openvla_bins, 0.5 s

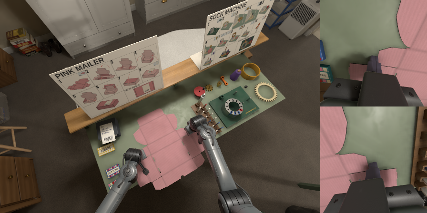R 193 160 939, 0 37 93, 89 -42 17, 0. L -124 312 878, 0 38 93, 89 -42 17, 0. Base. Head 0 68. Camera 943, 0 -37 -93

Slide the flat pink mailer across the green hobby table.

131 124 120 128 128 128 1 127 125 120 128 128 128 1 128 128 128 128 128
